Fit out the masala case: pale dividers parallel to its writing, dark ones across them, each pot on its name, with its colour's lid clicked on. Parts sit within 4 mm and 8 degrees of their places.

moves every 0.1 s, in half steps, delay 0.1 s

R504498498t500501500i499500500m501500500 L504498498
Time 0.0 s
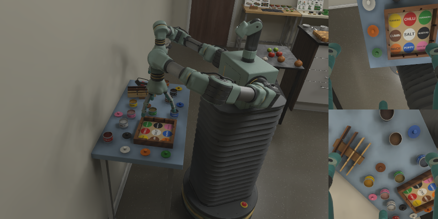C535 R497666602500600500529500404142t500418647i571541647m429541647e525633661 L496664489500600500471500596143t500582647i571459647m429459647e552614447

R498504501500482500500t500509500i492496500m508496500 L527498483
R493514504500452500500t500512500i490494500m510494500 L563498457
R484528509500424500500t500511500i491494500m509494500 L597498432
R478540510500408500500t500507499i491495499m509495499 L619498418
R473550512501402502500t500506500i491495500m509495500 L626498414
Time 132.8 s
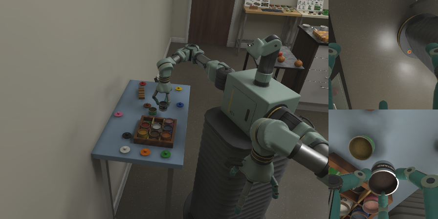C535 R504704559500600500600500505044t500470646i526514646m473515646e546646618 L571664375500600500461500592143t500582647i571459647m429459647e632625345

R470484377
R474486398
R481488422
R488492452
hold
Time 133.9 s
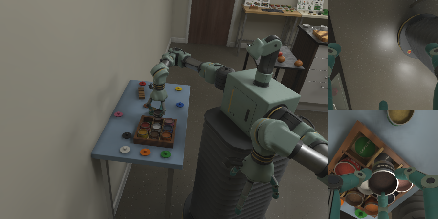C535 R498702536500600500600500505044t500470646i526514646m473515646e521647602 L572664375500600500461500592143t500582647i571459647m429459647e632625345

R506562499t500513495i482491492m519490492e498514496
R504568500
R504560500
R503544501
R503526501
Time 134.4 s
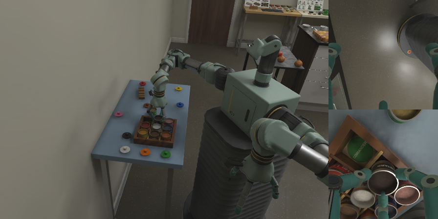C535 R498713536500600500600500505044t500470646i526515646m473515646e521649602 L571664375500600500461500592143t500582647i571459647m429459647e632625346

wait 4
Rt500511496i486493494m515492494
R503498501t500504499i495497499m505497499
R503496501t500499500i501500500m499500500
R501492502t500498500i502501500m498501500
R501476502t500497500i502502500m498502500
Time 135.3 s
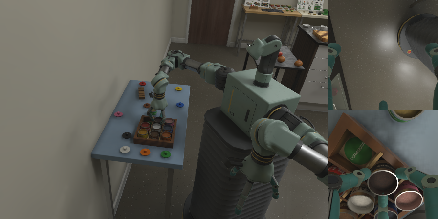C535 R498716536500600500600500505048t500468646i527515646m472516646e521650602 L572664375500600500461500592143t500582647i571459647m429459647e632625345

R499458510t500496500i503502500m497502500
R491452534t500495500i505503500m496503500
R481460565
R473480594
R468498608
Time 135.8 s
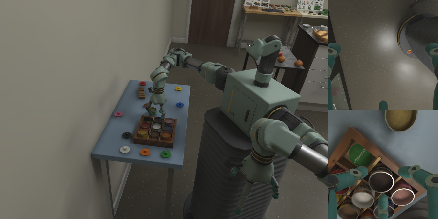C535 R496709541500600500600500505059t500462646i532519646m467519646e524648605 L571664375500600500461500592143t500582647i571459647m429459647e632625345

R467508611
R468514606t500499500
R474512587
R481510567
R490504540
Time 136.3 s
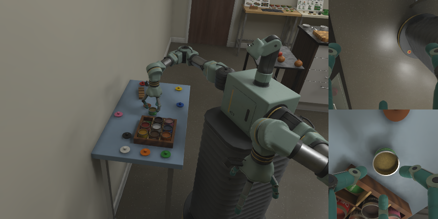C535 R490711561500600499600500505061t500461646i533519646m467519646e536647613 L571664375500600500461500592143t500582647i571459647m429459647e632625345

R495500521
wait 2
R503498501
hold
R503500501
R503514501
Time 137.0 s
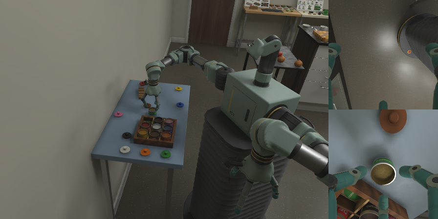C535 R489712565500600500600500505061t500461646i533519646m467519646e539647615 L571664375500600500461500592143t500582647i571459647m429459647e632625345

R502528499
R502538499
R502536499
R503524501
R503512501
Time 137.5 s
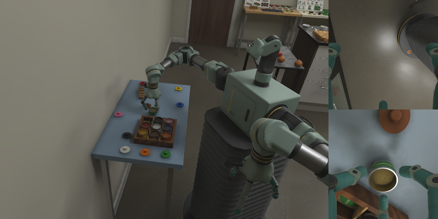C535 R489717565500600500600500505061t500461646i533519646m467519646e538648614 L571664375500600500461500592143t500582647i571459647m429459647e632625345

hold
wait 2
Rt500507500i496498500m504498500
Rt500509500
Rt500504500m504498500
Rt500504500i496498500m504498500
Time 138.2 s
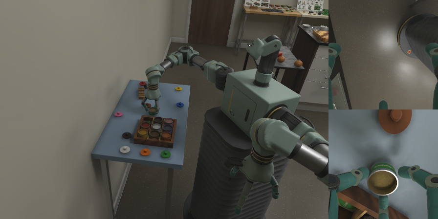C535 R489719565500600500600500505053t500467646i531518646m469518646e538648614 L571664375500600500461500592143t500582647i571459647m429459647e632625345

Rm503498500
Rt500500501i499500500m501499500
Rt500509497i488493496m513492496
Rt500520492i476486488m525485488
R502486499t500523490i472484485m529483485
R502464499t500520492i475486488m525486488
R497438486t500518493i477487490m522487490
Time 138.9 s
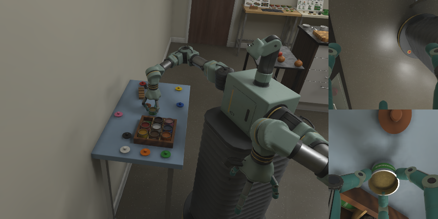C535 R489719565500600500600500505044t500471646i526515645m474515646e538648614 L571664375500600500461500592143t500582647i571459647m429459647e632625345

R494420467500496500500t500516494i479488491m521488491
R487422439500494500500t500515494i480489491m520489491
R480436413500492500500i481489492m519490492
R476456397500490500500t500514494m518490492e416494441 Le496500500
R476472392500490500500
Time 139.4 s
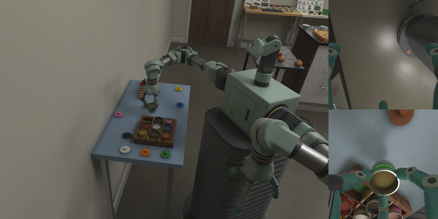C535 R487706558500600500600500508044t500471646i527515646m474515646e533647611 L572664375500600500461500592143t500582647i571459647m429459647e632625345

R479480402500492500500t500514495
R484484420500494500500t500515494i480489491m519489491
R490490444500496500500
Rt500516494i479488491m520488491
R500496487
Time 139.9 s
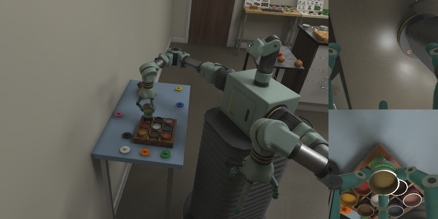C535 R483702540500600500599500513044t500471646i527515646m474515646e519646600 L571664375500600500461500592143t500582647i571459647m429459647e632625345

hold
hold
hold
R502518499
R502540499
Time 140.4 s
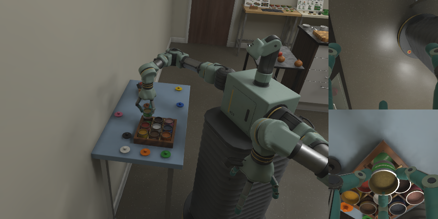C535 R483702538500600500599500513044t500471646i527515646m474515646e518646599 L572664375500600500461500592143t500582647i571459647m429459647e632625345

R502560499
R502568499
R502560499
R502544499
R503524501
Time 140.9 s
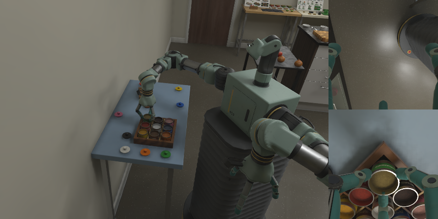C535 R482714538500600500599500513044t500471646i527515646m474515646e518650599 L571664375500600500461500592143t500582647i571459647m429459647e632625345

R503510501
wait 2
Rt500512496i484491494m516492494
Rt500504499i494497499m505497499
R503496501t500499500i501500500m499500500
R502492499t500498500i502501500m498501500
R503472496t500497500i502502500m498501500
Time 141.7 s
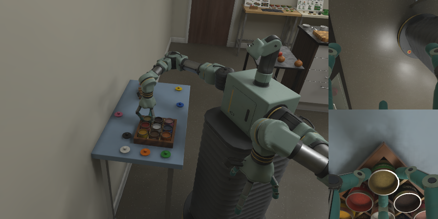C535 R483716538500600500599500513048t500469646i528515646m472516646e518651599 L572664375500600500461500592143t500582647i571459647m429459647e632625345

R501452486500502500500t500497500i503502500m497502500
R503442451501508502500t500495500i504503500m496503500
R503448412501514502500m496502500
R504466377500520500500t500497500
R504482359500522500500
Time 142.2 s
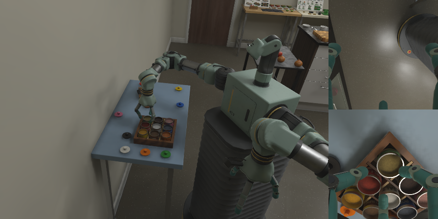C535 R483708530500600500600500509059t500463646i533519646m468519646e514649595 L572664375500600500461500592143t500582647i571459647m429459647e632625345

R504492352500522500500e422508381
R504498352500522500500e427508369
R506500351498522501500e436506369
R505506354498522501500e445514364
R506520363498522501500
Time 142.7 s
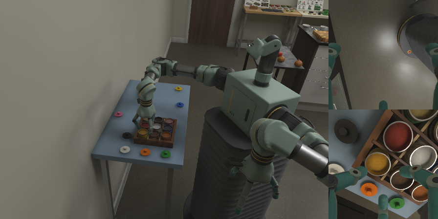C535 R483707501500600500600500494060t500462646i533519646m467519646e499650572 L571664375500600500461500592143t500582647i571459647m429459647e632625345

R505534379500522500500
R504546411500520500500
R504548444498516501500
R502536474
hold
